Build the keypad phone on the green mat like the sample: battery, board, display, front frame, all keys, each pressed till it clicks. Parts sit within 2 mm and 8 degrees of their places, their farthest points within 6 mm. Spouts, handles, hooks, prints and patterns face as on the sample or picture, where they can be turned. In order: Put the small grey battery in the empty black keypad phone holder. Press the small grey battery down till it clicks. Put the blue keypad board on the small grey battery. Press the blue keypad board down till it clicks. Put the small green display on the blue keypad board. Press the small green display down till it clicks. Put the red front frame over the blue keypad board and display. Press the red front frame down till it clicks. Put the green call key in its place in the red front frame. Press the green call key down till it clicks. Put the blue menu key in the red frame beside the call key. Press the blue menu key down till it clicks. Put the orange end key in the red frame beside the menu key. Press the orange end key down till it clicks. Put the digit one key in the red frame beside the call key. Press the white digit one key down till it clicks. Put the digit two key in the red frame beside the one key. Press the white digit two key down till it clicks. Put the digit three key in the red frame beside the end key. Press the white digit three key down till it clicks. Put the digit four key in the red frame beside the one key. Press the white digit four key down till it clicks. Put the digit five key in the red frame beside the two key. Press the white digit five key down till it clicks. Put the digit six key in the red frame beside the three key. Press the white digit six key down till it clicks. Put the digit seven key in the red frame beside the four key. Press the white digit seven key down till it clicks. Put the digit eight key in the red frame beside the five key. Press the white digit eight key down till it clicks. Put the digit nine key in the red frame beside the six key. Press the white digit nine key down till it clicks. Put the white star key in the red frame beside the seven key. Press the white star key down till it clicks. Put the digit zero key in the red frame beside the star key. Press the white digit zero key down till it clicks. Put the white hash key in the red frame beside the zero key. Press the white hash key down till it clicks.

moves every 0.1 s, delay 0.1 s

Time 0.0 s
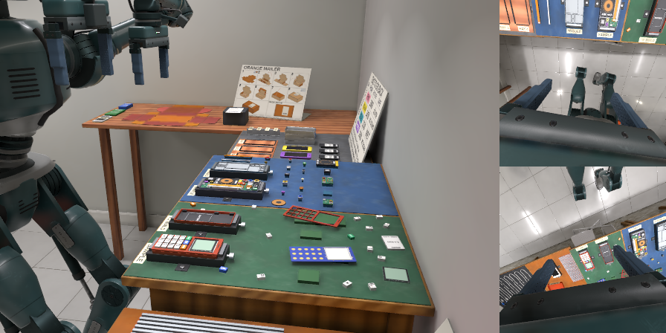C520 R428532440500600500531500595110e372492392 L437546523500600500468500405110e442504597

hold
B500499502
B499497507
B498493515
B497490523
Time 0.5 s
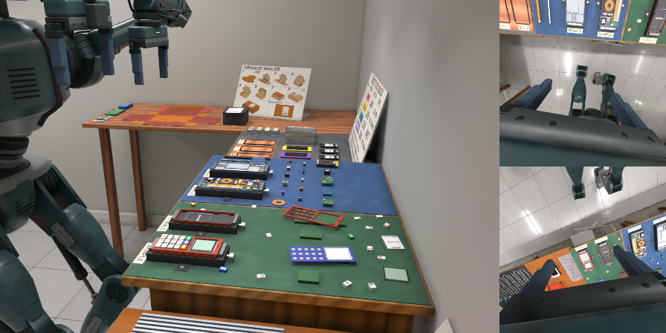C520 R429532441500600500530500595110e373492392 L437546523500600500469500405110e441504598

B496486530
B496483536
B495480542
B494478549
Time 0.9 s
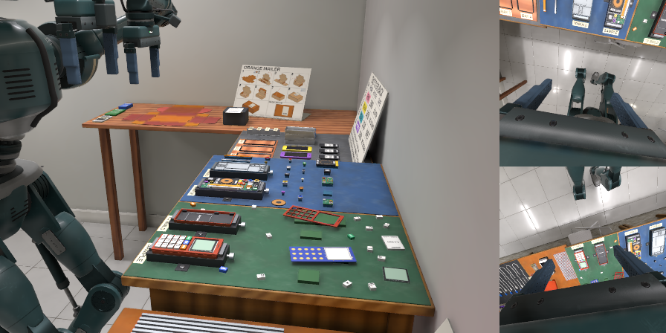C520 R431532443500600500522500598110e380492389 L432546526500600500478500402110e429504600

B494475555
B494473561
B493470565
B492468570
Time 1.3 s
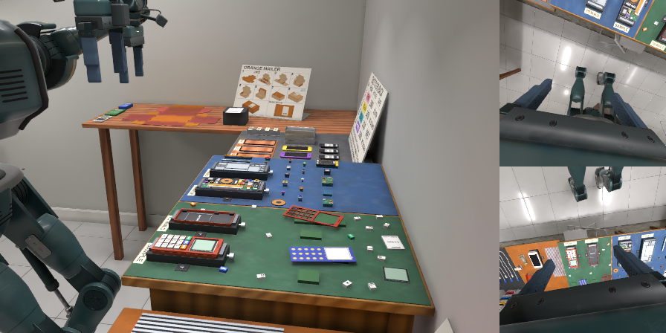C520 R435532447500600500505500600110e394492386 L423546529500600500494500400110e408504602

B492466574
B492465577
B492464578
B492462581
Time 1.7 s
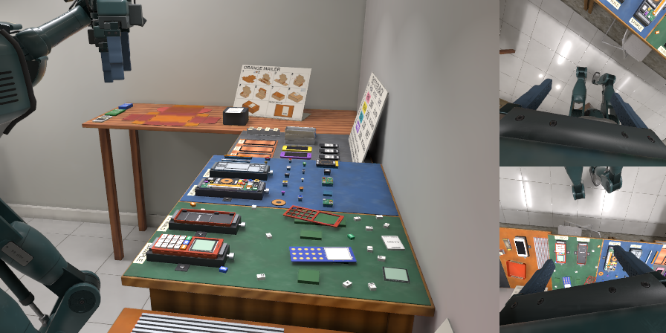C520 R440532455500600500483500599110e413492385 L409546532500600500516500401110e378504599

B492462582
B492462583
B492462583
B492463582
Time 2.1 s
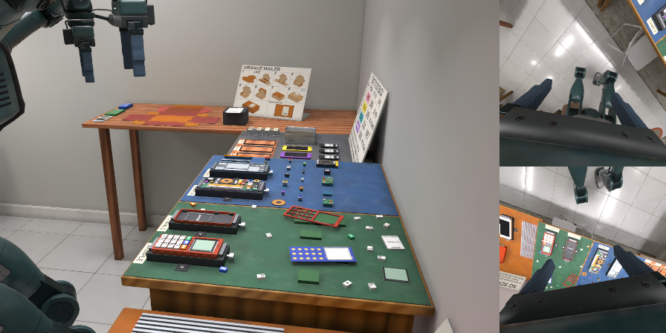C520 R443532465500600500456500590110e434492390 L392546530500600500543500410110e347504588

B492463581
B492464578
B492466574
B493467572
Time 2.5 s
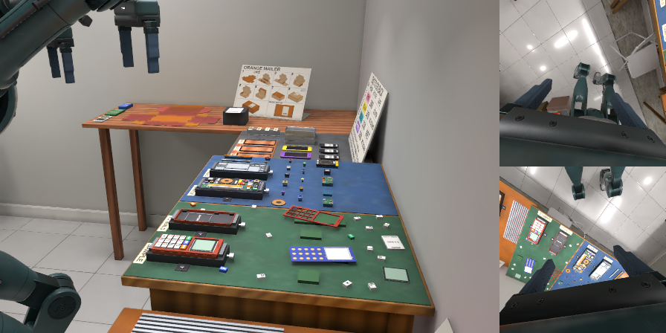C520 R443532474500600500435500576110e453492399 L378546525500600500564500423110e320504570

B493469568
B493471563
B494474558
B494476553
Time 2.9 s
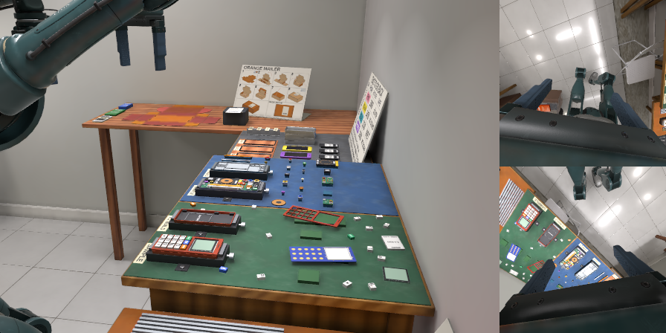C520 R442532482500600500421500562110e467492411 L368546518500600500578500438110e301504550

B495479546
B495482540
B496485534
B497488526
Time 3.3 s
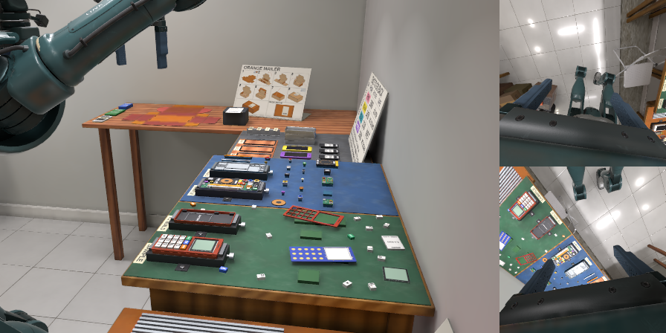C520 R440532487500600500414500550110e475492420 L361546513500600500586500449110e290504534

B498491519
B498495512
hold
hold
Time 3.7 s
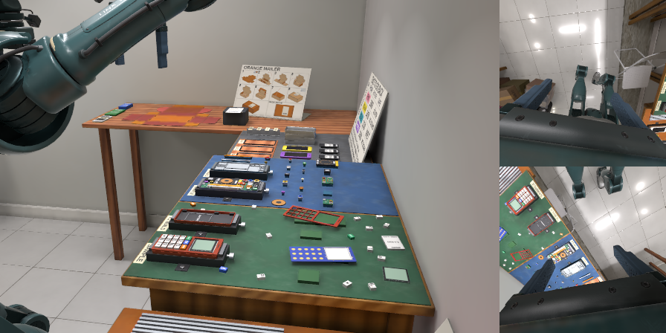C520 R439532488500600500411500546110e478492425 L359546510500600500589500454110e287504527

hold
hold
hold
hold
R506503497500502500500
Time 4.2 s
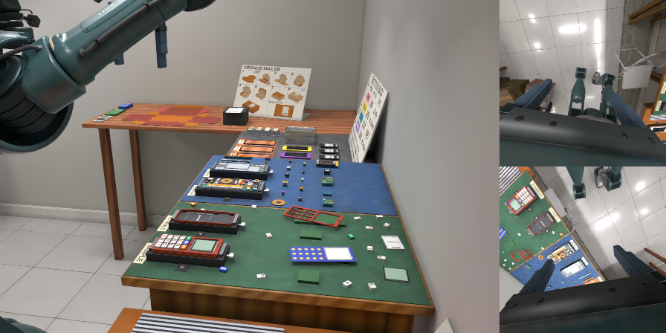C520 R439532488500600500411500546110e478492425 L359546510500600500589500454110e287504527

R514507494500504499460
R527514489501506499460
R538520484502509499463
R549526479502512499500e517525462
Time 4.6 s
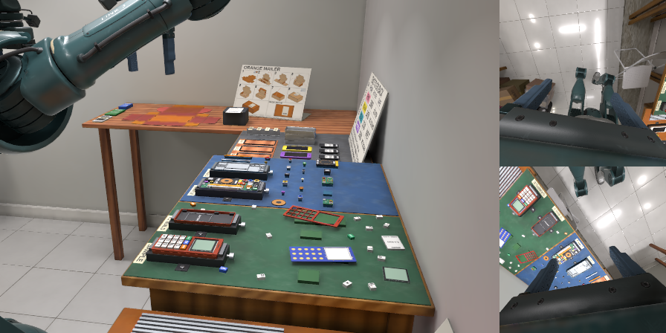C520 R448536485501600501415500552091e481495420 L359546510500600500589500454110e287504527

R555530476502514499500e515529458
R558532475502514498500e513533458
R558532476502514497500e509534461
R558532476503515497500e504531463
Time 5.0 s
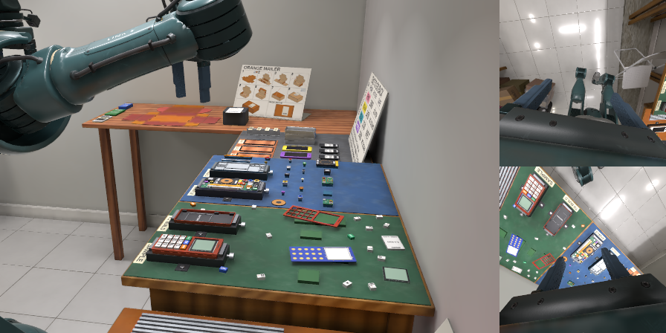C520 R473550475503600504427500569068e488508403 L359546510500600500589500454110e287504527

R559533476503515496500
R559532476502514496500
R559532476502514496500
R560532475502515495500
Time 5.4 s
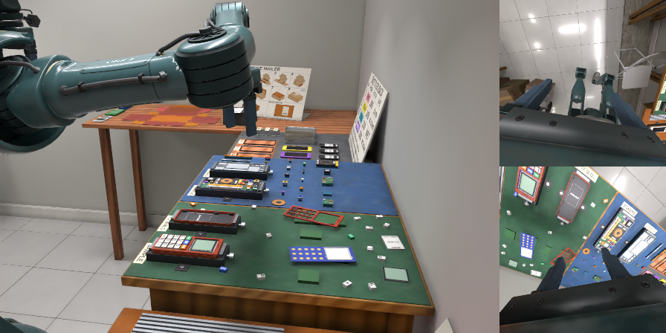C520 R495562466508599506442500582068e489522388 L359546510500600500589500454110e287504527

R560532474502515495500
R559532475502515495500
R559532475502514494500
R560532474501514494500
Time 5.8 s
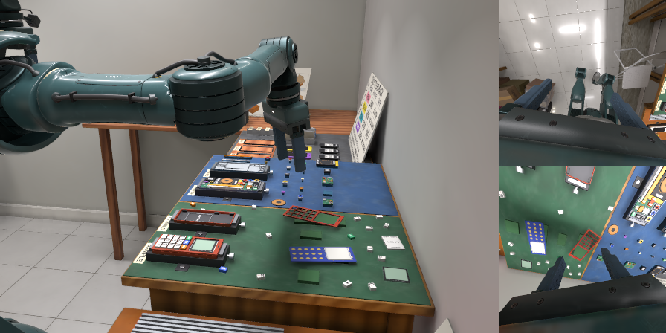C520 R525579453517598507465500594068e488530380 L359546510500600500589500454110e287504527

R559531474501515494500
R559531474501515494500
R558530475501514494500
R552526478501513495500
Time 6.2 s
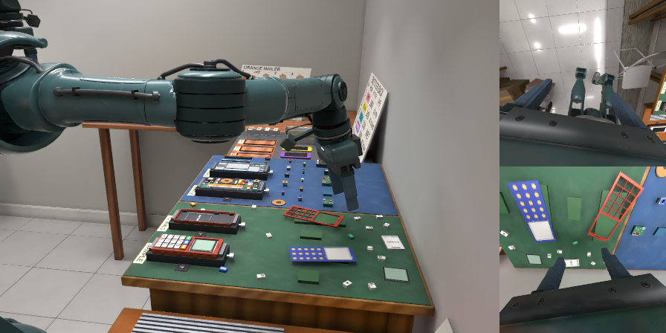C520 R550593442525597503486500599068e488531381 L359546510500600500589500454110e287504527

R545522481500511496500
R532514488500508497500
R520508494501505497500
R509503499
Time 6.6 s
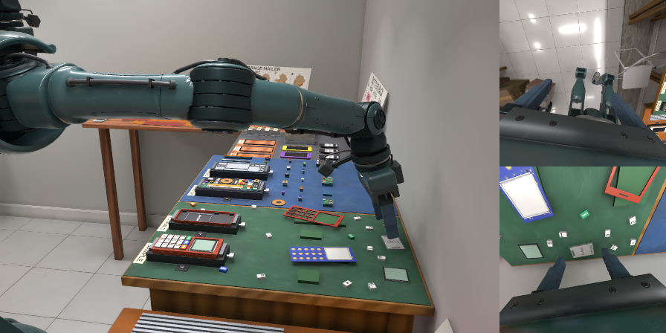C520 R567601434530595499501500600068e491531390 L359546510500600500589500454110e287504527

R503501501
R501501502500500500500
hold
hold
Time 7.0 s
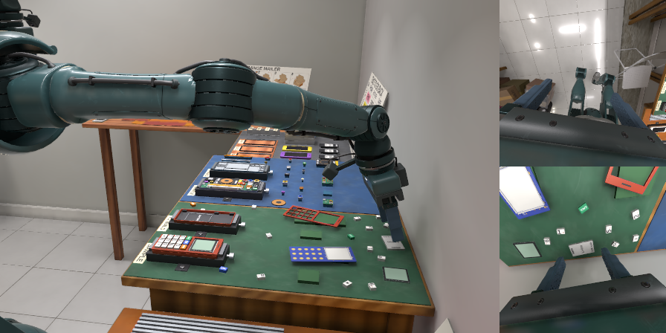C520 R569602434531595500502500600068e491532392 L359546510500600500589500454110e287504527

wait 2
R501502500
R502504499
R504507499
R505508500
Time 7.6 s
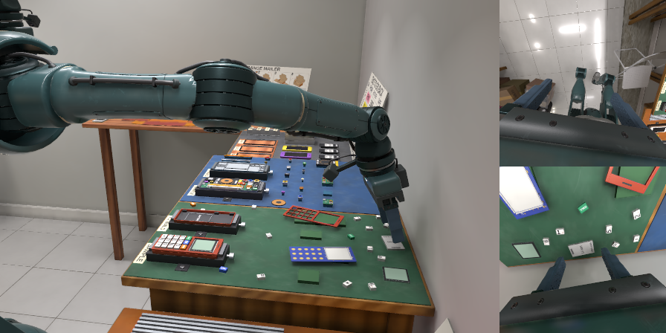C520 R569603434531595500502500600068e492532393 L359546510500600500589500454110e287504527

R504509500
R502509500
R501508500
R500506501
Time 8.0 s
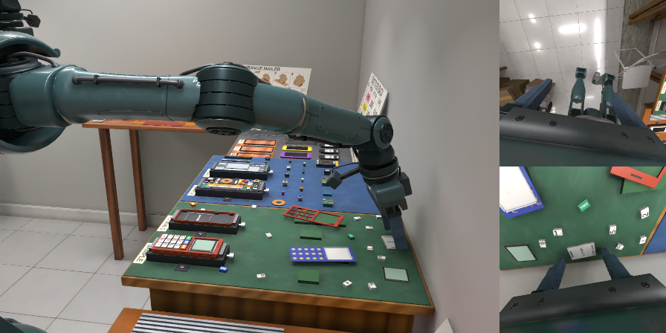C520 R571607434531595500502500600068e492533396 L359546510500600500589500454110e287504527

R500505500
hold
hold
R500501500
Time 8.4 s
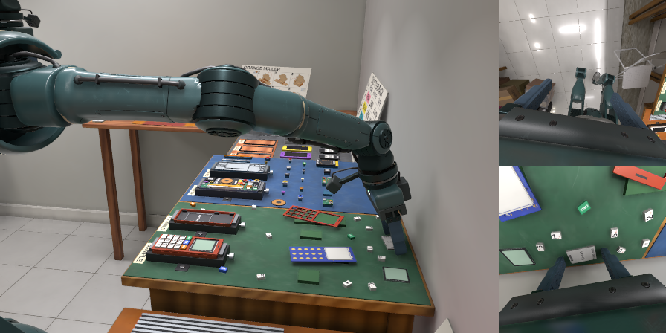C520 R571609434531595500502500600068e492534397 L359546510500600500589500454110e287504527

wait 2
R501501500
R501500500499501500500
hold
R501499500
hold
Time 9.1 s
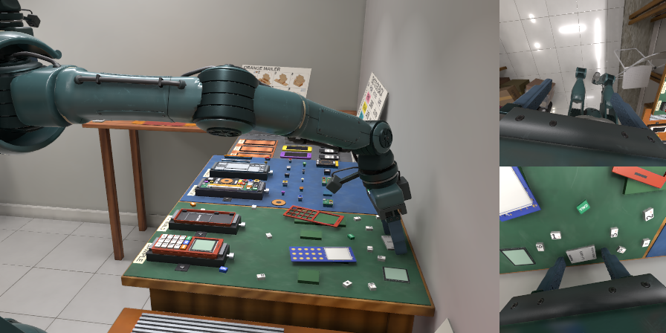C520 R571609434531595499503500600068e492534397 L359546510500600500589500454110e287504527

hold
R500500500500500500477
hold
hold
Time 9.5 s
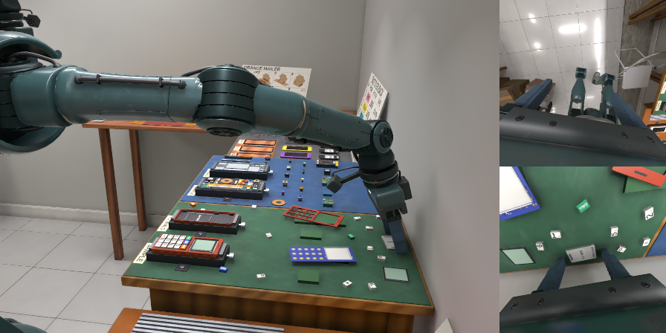C520 R571609434531595499503500600063e492534397 L359546510500600500589500454110e287504527

hold
hold
hold
R500493500
R498486500500499500500
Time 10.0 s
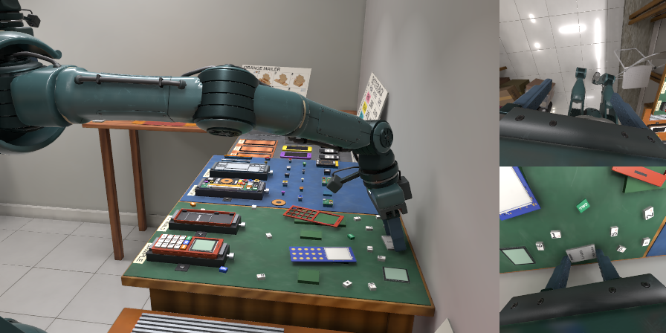C520 R571609434531595499503500600048e492534397 L359546510500600500589500454110e287504527

R490479502501496501500
R480477506501492502500
R467484509500486503500
R454492511499480503500
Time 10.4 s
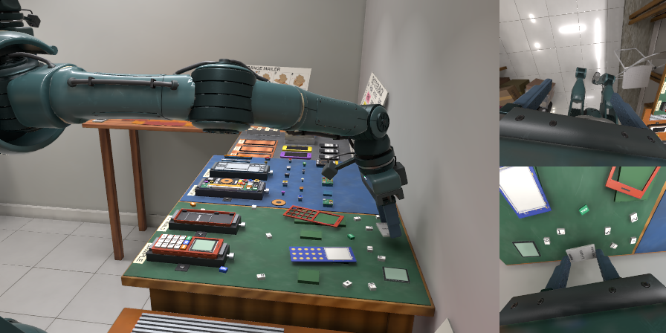C520 R567601435530595501497500600048e491532390 L359546510500600500589500454110e287504527

R445498513499476503500
R440500514499474504500
R439500515499474504500
R438501515500473503500
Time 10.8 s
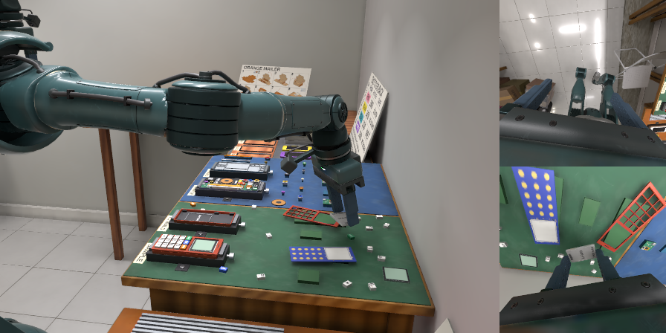C520 R547599439525596508468501595048e486535375 L359546510500600500589500454110e287504527

R438501514500473502500e487510480
R438501514500473501500
R436501515501473500500
R437501514501474500500
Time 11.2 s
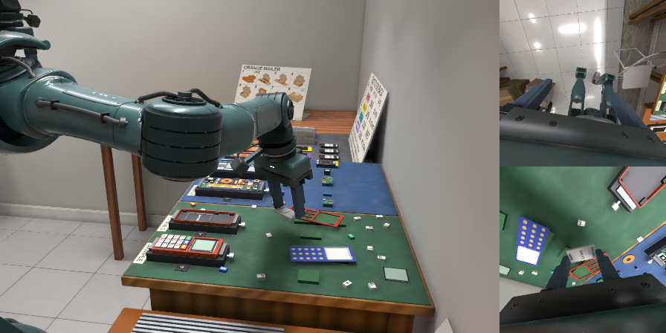C520 R517598446518597517429500571048e481538366 L359546510500600500589500454110e287504527

R437500513502473500500e494503492
R438500513503473499500e495504493
R443500512503476499500e498504497
R453500510503480500500e501499502
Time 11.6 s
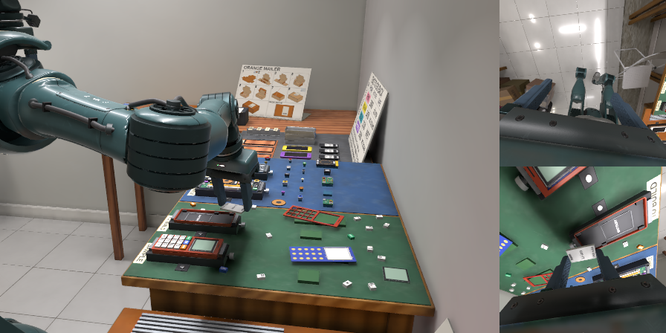C520 R490599451511596525407501538048e478540362 L359546510500600500589500454110e287504527

R467500507502486501500e502497501
R480500503501492501500e501499501
R491501502501496500500
R497502501
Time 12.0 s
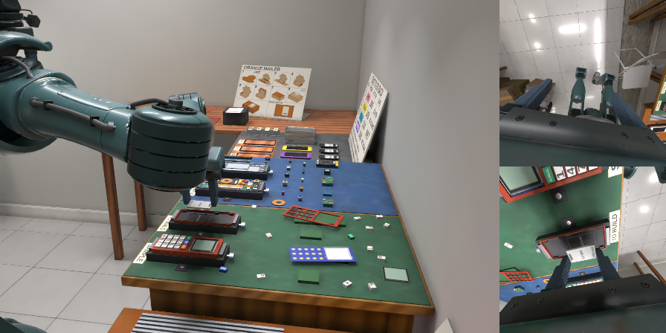C520 R475598454506595530401500517048e479540363 L359546510500600500589500454110e287504527

hold
hold
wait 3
R501503498
R502505497
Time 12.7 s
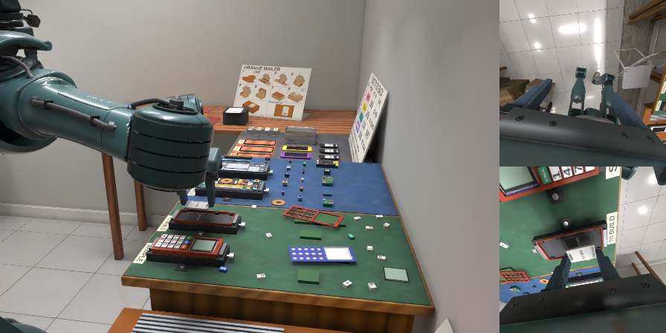C520 R474599454505595531401500515048e479540363 L359546510500600500589500454110e287504527

R502507496
R501508496500501500500
R500507498
R500506499
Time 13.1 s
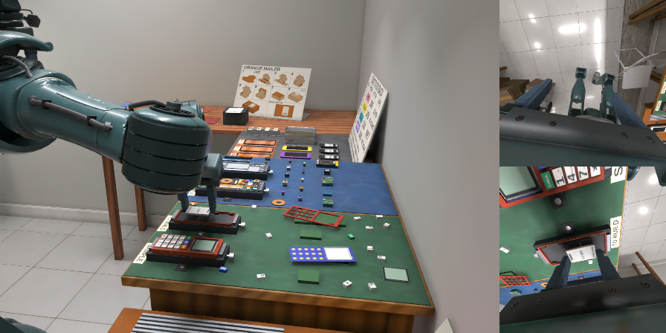C520 R475602453505595531401500516048e478540361 L359546510500600500589500454110e287504527

R500505500
R500504500
Re501497500
hold
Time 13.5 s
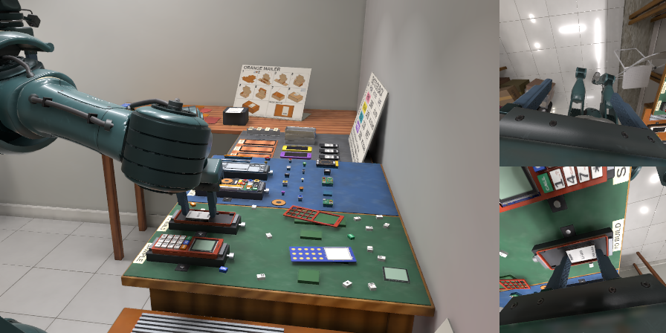C520 R475604453505595531401500516048e478540362 L359546510500600500589500454110e287504527

hold
R501500500500500500510
R501500500500500500506
hold
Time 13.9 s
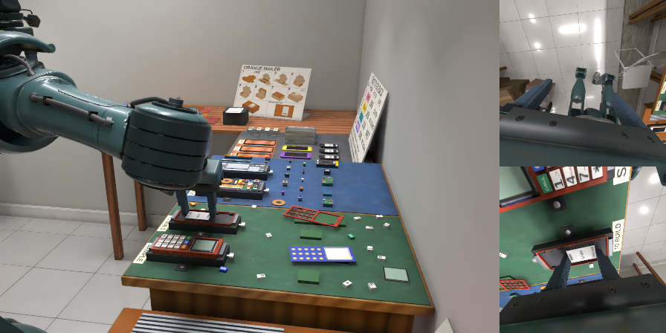C520 R474604453505595531401500516048e478539362 L359546510500600500589500454110e287504527

hold
R499499500499500500500
R500497500494500501500
R500495500489500502500
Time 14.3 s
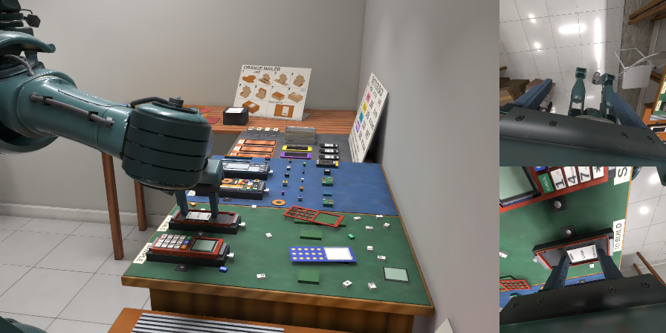C520 R475604453505595530401501516054e478539362 L359546510500600500589500454110e287504527

R500497499487500503500
R500499496486500502467
R500501495486500502500
R499502495487500502500
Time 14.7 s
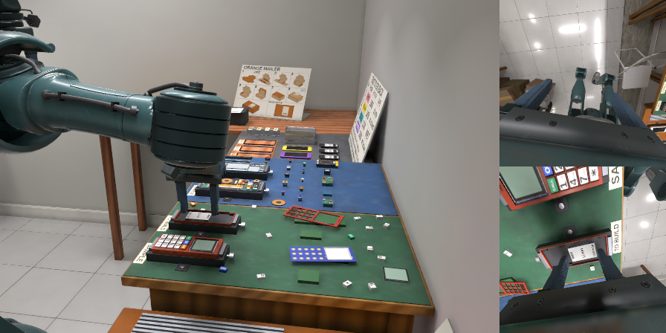C520 R475603452502599512401500516053e484536372 L359546510500600500589500454110e287504527

R499503496492500502500
R500504498
R500505499
R500505500
